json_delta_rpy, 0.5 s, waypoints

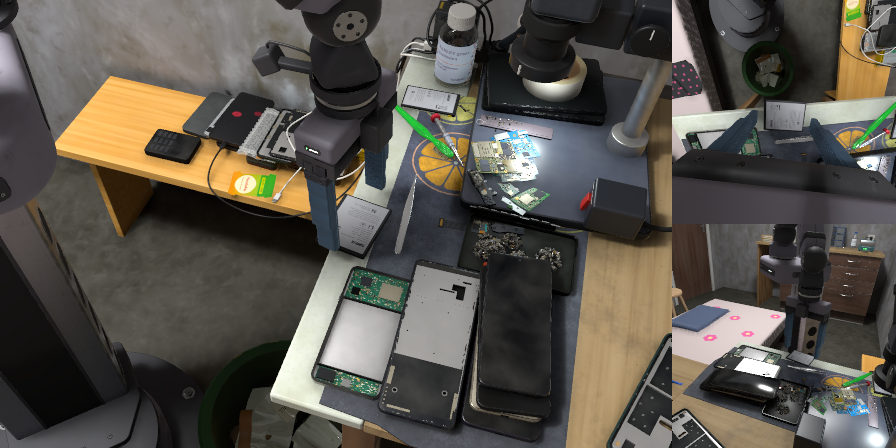R 192 460 35, 3 4 -100, -52 85 2, 97. Camera 651 209 656, -56 28 -78, 45 89 0

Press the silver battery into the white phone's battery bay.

{"arm": {"position": {"x": -0.2, "y": 0.5, "z": -3.1}, "rotation": {"roll": 0.0, "pitch": -0.3, "yaw": 5.3}}}
